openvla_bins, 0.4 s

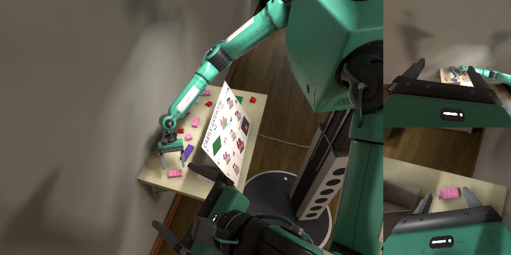R -83 178 1188, 12 97 21, -99 12 0, 79. L -25 127 466, -67 -21 72, 53 -81 25, 110. Base. Camera 1065, -8 -66 -75

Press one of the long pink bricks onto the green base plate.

129 131 127 169 123 128 183 128 128 128 128 128 128 255 128 128 128
